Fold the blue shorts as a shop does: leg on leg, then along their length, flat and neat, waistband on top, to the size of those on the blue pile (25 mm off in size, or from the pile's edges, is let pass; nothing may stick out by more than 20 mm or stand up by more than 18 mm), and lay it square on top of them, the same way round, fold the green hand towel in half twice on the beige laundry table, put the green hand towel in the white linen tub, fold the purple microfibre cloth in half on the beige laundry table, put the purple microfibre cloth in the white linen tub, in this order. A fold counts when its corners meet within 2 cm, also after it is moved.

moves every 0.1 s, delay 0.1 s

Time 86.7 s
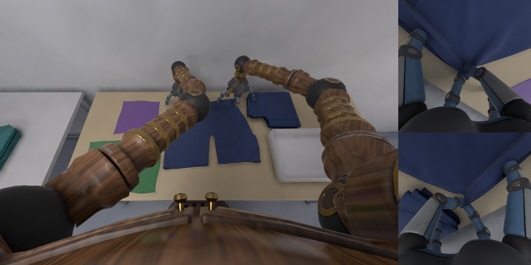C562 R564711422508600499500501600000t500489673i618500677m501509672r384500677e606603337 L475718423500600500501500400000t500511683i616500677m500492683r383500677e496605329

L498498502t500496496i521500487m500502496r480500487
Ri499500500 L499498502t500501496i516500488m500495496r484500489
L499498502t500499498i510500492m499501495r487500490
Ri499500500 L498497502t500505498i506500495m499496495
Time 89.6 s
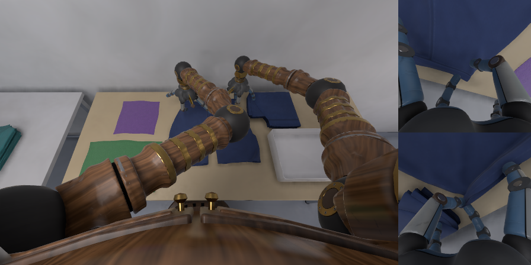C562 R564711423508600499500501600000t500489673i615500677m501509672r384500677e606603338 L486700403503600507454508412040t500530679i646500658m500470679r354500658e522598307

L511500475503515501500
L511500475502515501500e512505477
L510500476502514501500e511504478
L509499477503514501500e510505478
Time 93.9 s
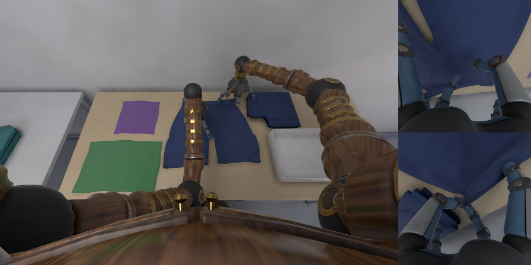C562 R564711423508600499500501600000t500489673i615500677m501509672r384500677e606603338 L498700379505599516415512450040t500530679i646500658m500470679r354500657e489658267

Le480507507
Le481507508
Le482506508
Le483504507
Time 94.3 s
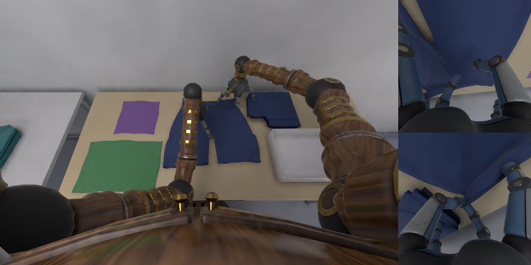C562 R564711423508600499500501600000t500489673i615500677m501509672r384500677e606603338 L498700379505599516414513450040t500530679i646500658m500470679r354500657e479662269

Le484503507
Le486503507
Le488502507
hold
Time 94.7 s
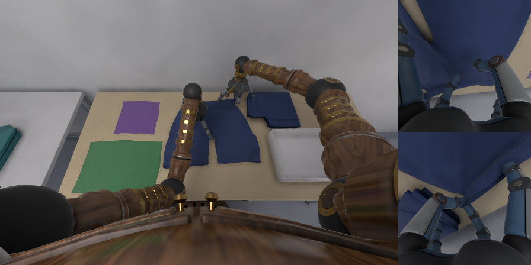C562 R564711423508600499500501600000t500489673i615500677m501509672r384500677e606603338 L498700379505599516414513450040t500530679i646500658m500470679r354500657e471664271

hold
hold
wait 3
L500498499
L501497500500501499500
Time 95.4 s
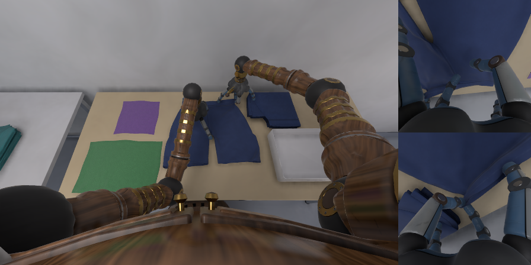C562 R564711423508600499500501600000t500489673i615500677m501509672r384500677e606603338 L498700379506599516414513450040t500530679i646500658m500470679r354500657e469665272

L501495501501501499500e499499506
L501495502501501500500e497499506
L501494502501501500500e498499506
L503493502501501499500e499498507
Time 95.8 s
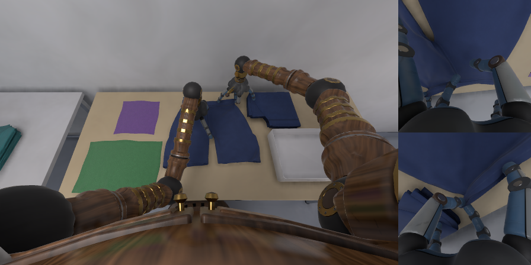C562 R564711423508600499500501600000t500489673i615500677m501509672r384500677e606603338 L499698380506598517414514451040t500530679i646500658m500470679r354500657e469665273

L504492503502502499500e499499507
L504491503502502499500e498498507
L504491503502502499500e497498508
L503490503502502499500e497498509
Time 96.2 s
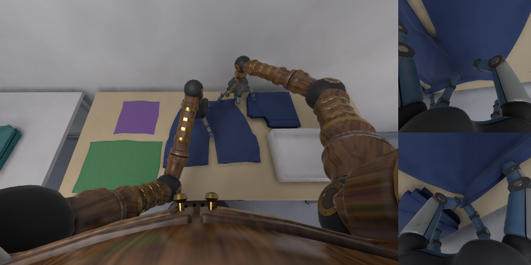C562 R564711423508600499500501600000t500489673i615500677m501509672r384500677e606603338 L501695381508598519413516454040t500530679i646500658m500470679r354500657e468664275

L504490503502503499500e496499509
L504490503502503499500e496498510
L504490503502503499500e495498510
L505490502502503499500e494498510
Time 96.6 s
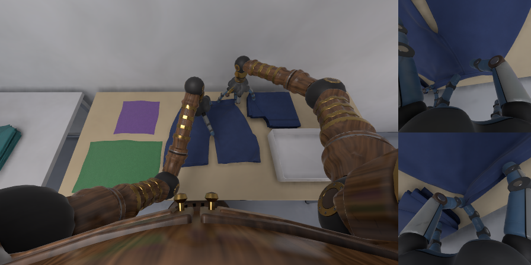C562 R564711423508600499500501600000t500489673i615500677m501509672r384500677e606603338 L503691383509597521411518458040t500530679i646500658m500470679r354500657e465664278

L504490501502503500500e493498510
L504491501501503500500e493498510
L504491500501504500500e492498510
L504492499501504500500e491499509
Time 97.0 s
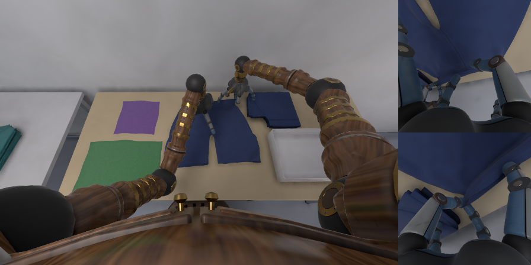C562 R564711423508600499500501600000t500489673i615500677m501509672r384500677e606603338 L505687385510597523409519462040t500530679i646500658m500470679r354500657e462664281

L503493498501504500500e491499508
L503494497501504500500e490499508
L503495496501504500500e489499508
L502497495501504500500e489499507
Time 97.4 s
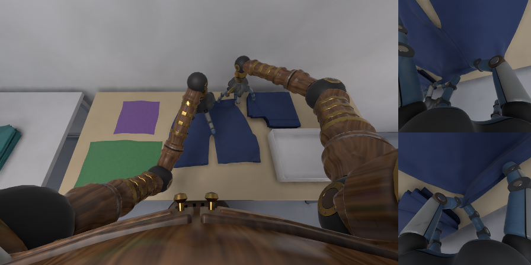C562 R564711423508600499500501600000t500489673i615500677m501509672r384500677e606603338 L507684384511596524407519468040t500530679i646500658m500470679r354500657e458663284

L502498494500505501500e489498507
L501499493500505501500e489498507
L501500493499504501500e488499507
L500502491499504501500e488499506
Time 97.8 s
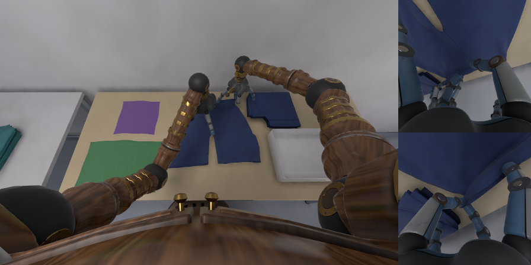C562 R564711423508600499500501600000t500489673i615500677m501509672r384500677e606603338 L509683382511596524405517475040t500530679i646500658m500470679r354500657e453664286

L500502490499505501500e487499505
L500504489499505501500e487499505
L499505488498504501500e488500504
L498506487498504501500e488500504
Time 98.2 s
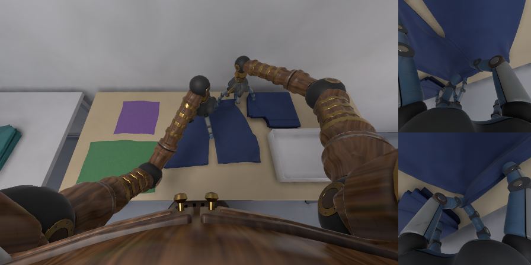C562 R564711423508600499500501600000t500489673i615500677m501509672r384500677e606603338 L509685378511597522403515481040t500530679i646500658m500470679r354500657e447664287

L499506487498504501500e488499504
L498507487498504502500e488499503
L497508486497504502500e488499503
L497508485497503501500e489499502
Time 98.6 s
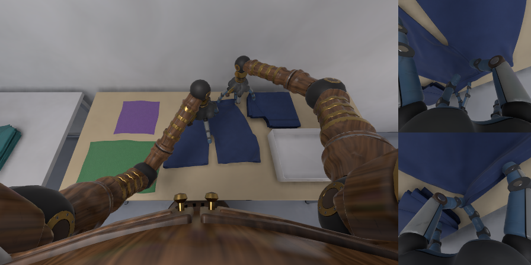C562 R564711423508600499500501600000t500489673i615500677m501509672r384500677e606603338 L509688373509598519402512487040t500530679i646500658m500470679r354500657e442664287

L497508485497503501500e489499502
L497508486497504502500e490499502
L497508486497503501500e490499502
L497508486497503501500e490499501
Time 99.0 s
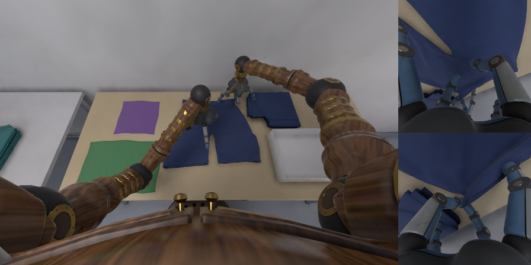C562 R564711423508600499500501600000t500489673i615500677m501509672r384500677e606603338 L508692366508599514401509492040t500530679i646500658m500470679r354500657e437664286

L497508486497503501500e491499501
L497507486497502501500e492499501
L496507488498502501500e493499501
L497506489498502501500e493499502
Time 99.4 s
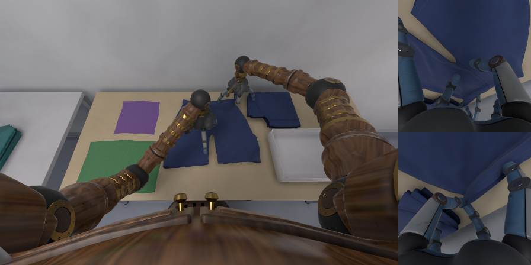C562 R564711423508600499500501600000t500489673i615500677m501509672r384500677e606603338 L507696360506599510400507495040t500530679i646500658m500470679r354500657e433665285

L497505489498502501500e494499502
L497504490498502501500e495499502
L498504492498501501500e496499502
L498503494e497499503
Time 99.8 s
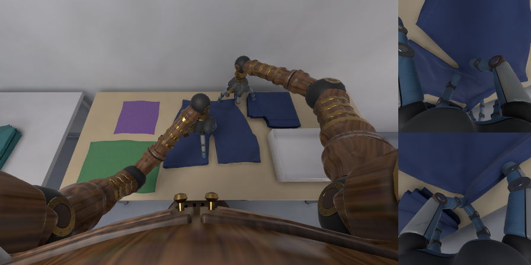C562 R564711423508600499500501600000t500489673i615500677m501509672r384500677e606603338 L506699356505600507400505498040t500530679i646500658m500470679r354500657e431665284

L498502495499501500500e497499503
L499501496e497499503
L499500497
hold
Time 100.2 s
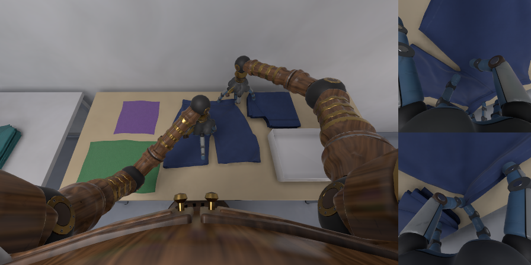C562 R564711423508600499500501600000t500489673i615500677m501509672r384500677e606603338 L505700354504600506400505499040t500530679i646500658m500470679r354500657e430665284

hold
L505500497500501500500
L512500494
L519500491500502501500
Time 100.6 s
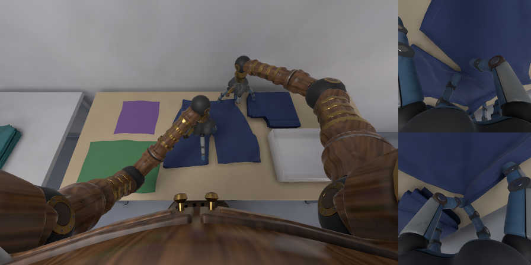C562 R564711423508600499500501600000t500489673i615500677m501509672r384500677e606603338 L506700354505600505400505500040t500530679i646500658m500470679r354500657e430665284

L523500489499503501500
L527500488499504500500
L530500487500505500500
L533501485500505500500
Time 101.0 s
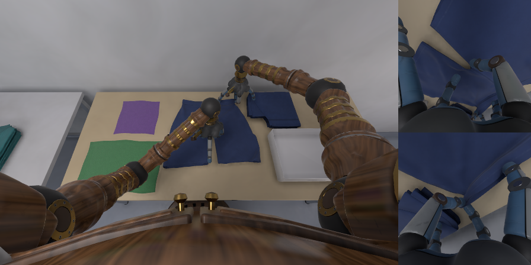C562 R564711423508600499500501600000t500489673i615500677m501509672r384500677e606603338 L516700349503600504400503504040t500530679i646500658m500470679r354500657e434663289

L536501483499505500500
L538500483499505500500
L539500482499505500500
L540500483500505500500
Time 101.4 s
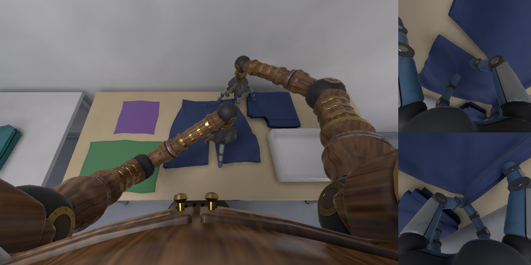C562 R564711423508600499500501600000t500489673i615500677m501509672r384500677e606603338 L532701342502600503401502512040t500530679i646500658m500470679r354500657e441660295

L540501482500506500500
L540501482499506499500
L539500483499505499500
L538500483500505500500e527485515
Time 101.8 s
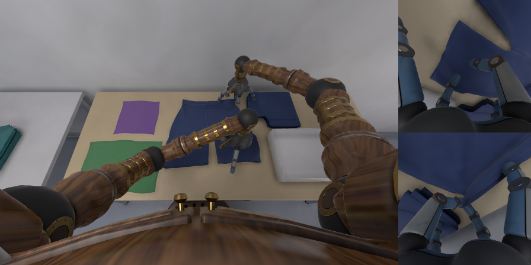C562 R564711423508600499500501600000t500489673i615500677m501509672r384500677e606603338 L550702334501600502402501520040t500530679i646500658m500470679r354500657e453655302

L536500483500505500500
L534500485499505499500
L531500486499505499500
L528500488500504499500
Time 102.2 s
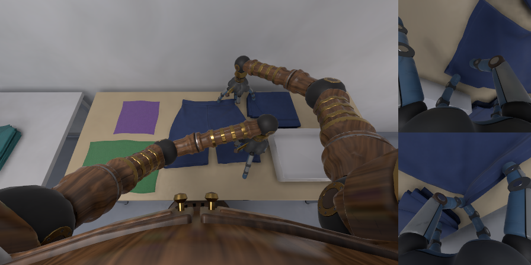C562 R564711423508600499500501600000t500489673i615500677m501509672r384500677e605603338 L567702327500600501404500527040t500530679i646500658m500470679r354500657e466649307

L524500489500503499500
L519500491500503500500
L514500493
L507499496500501499500
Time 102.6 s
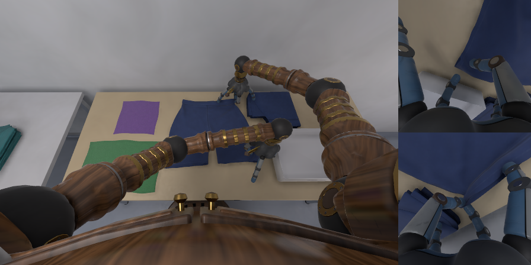C562 R564711423508600499500501600000t500489673i615500677m501509672r384500677e605603338 L578703322499600500405499533040t500530679i646500658m500470679r354500657e476644308

hold
hold
hold
hold
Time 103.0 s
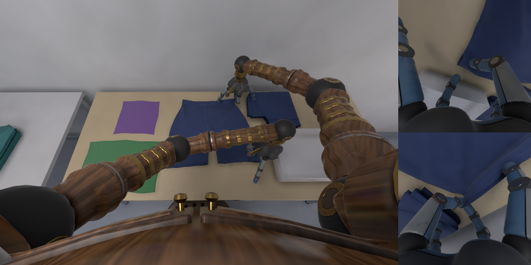C562 R564711423508600499500501600000t500489673i615500677m501509672r384500677e605603338 L580703322500600500406500533040t500530679i646500658m500470679r354500657e477644308

hold
L500501500t500498499m500502499
L501504501t500493497i498500502m500510496r504500504
L502507501t500497499i499500500m500503499r500500501
L502510501t500493497i497500502m500509496r504500504
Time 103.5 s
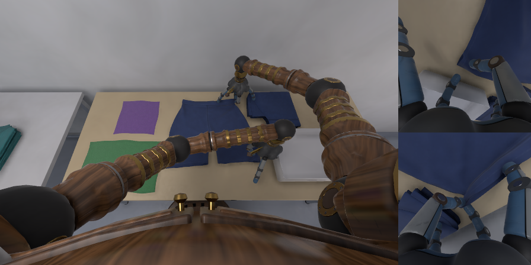C562 R564711423508600499500501600000t500489673i615500677m501509672r384500677e605603338 L580704322500600500406500533035t500527678i646500658m500473677r354500658e477644308

L503512502t500502502i502500498m500496503r499500499
L503513501t500499500i503500497m500502500r500500499
L503514501t500504502i503500497m500495503r497500497
L502515501i505500496r498500498
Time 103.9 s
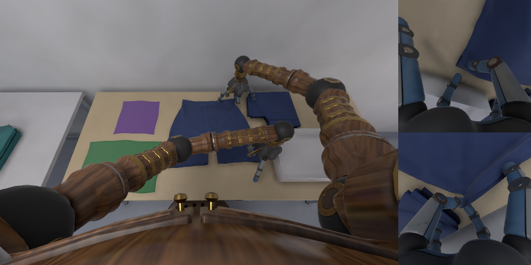C562 R564711423508600499500501600000t500489673i615500677m501509672r384500677e605603338 L582709323500600500406500533030t500525678i641500662m500476678r356500659e479643307

L502514501i505500496
L501514501
L500513500i504500496m500499500
L500511499
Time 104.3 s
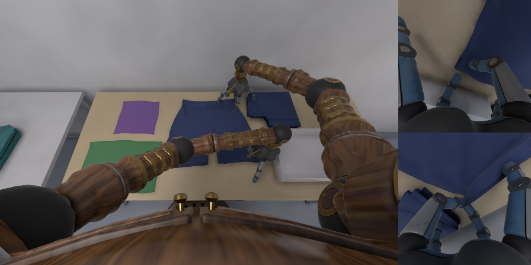C562 R564711423508600499500501600000t500489673i615500677m501509672r384500677e605603338 L583716324500600500406500533035t500527679i644500660m500473679r354500658e481644306

L500508499
L499505499
L499502499
hold
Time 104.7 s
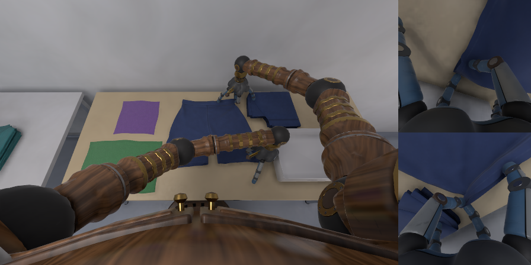C562 R564711423508600499500501600000t500489673i615500677m501509672r384500677e605603338 L584720324500600500406500533035t500527678i646500657m500472679r354500658e481644305

hold
Lm500501499
L499501499t500493497i496500503m500512494r503500503
L498501499t500486493i493500506m500523488r507500506
L498501499t500481489i492500506m500528483r508500506
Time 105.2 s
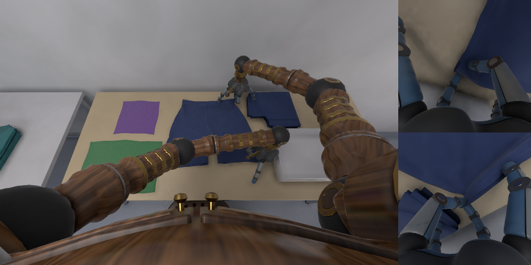C562 R564711423508600499500501600000t500489673i615500677m501509672r384500677e605603338 L584720324500600500406499533024t500523676i644500659m500479675r356500659e481644305

Lt500487493i492500506m500519489r508500506
Lt500495498i492500506m500506498r508500506
Lt500491495i492500505m501511493r508500505
Lt500489494i492500505m501512493r508500505
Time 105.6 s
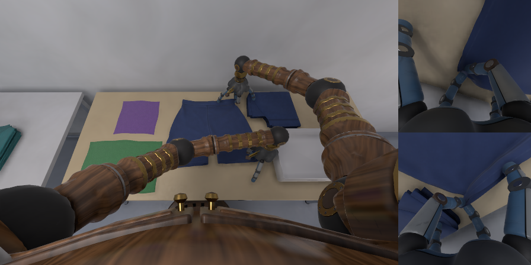C562 R564711423508600499500501600000t500489673i615500677m501509672r384500677e605603338 L583721324500600500406500533000t500513673i634500667m499494668r366500667e481644305

Lt500488495i492500505m501511496r508500505
L498499500t500492499i492500505m501505501r508500505
Li492500504r509500505
L498499499t500493498i492500504m501503501r508500504
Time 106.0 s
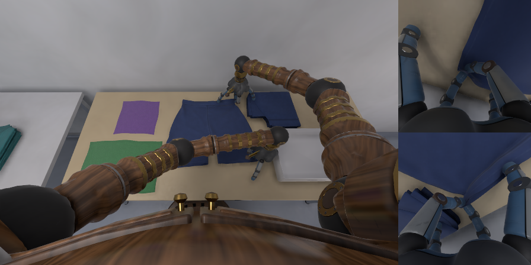C562 R564711423508600499500501600000t500489673i615500677m501509672r384500677e605603338 L583720324500600500406500533000t500513676i624500673m499495671r376500673e480644305

Lt500493497i494500503m501502501
L498500499t500495498i504500499m501500502r495500498
Lt500498500i527500482m501494504r473500482
L498500500t500491496i521500487m501505497r479500486
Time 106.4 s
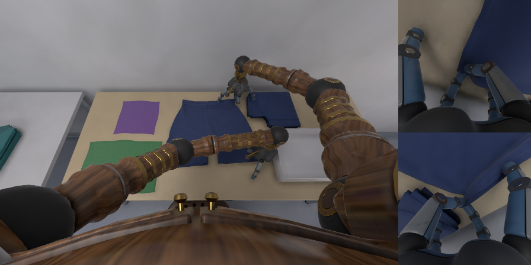C562 R564711423508600499500501600000t500489673i615500677m501509672r384500677e605603338 L583720324500600500406500533000t500512677i622500674m499492675r377500674e480644305

Lt500485491i506500496m501517488r494500496
Lt500485491i492500506m501520486r508500505
Lt500483489i492500506m501523483r508500506
Lt500477484i492500505m501531475r508500505
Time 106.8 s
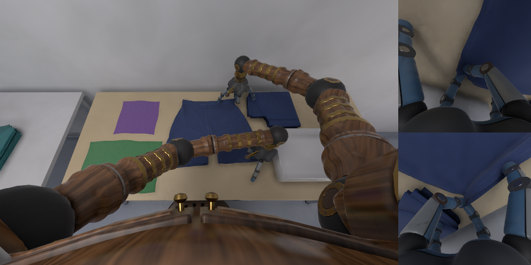C562 R564711423508600499500501600000t500489673i615500677m501509672r384500677e605603338 L583720325500600500406500533000t500509676i633500667m499490676r367500667e480645305

L498500499t500476482i492500505m501533473r508500505
Li492500505r508500505
Li492500505r509500505
Lr508500504
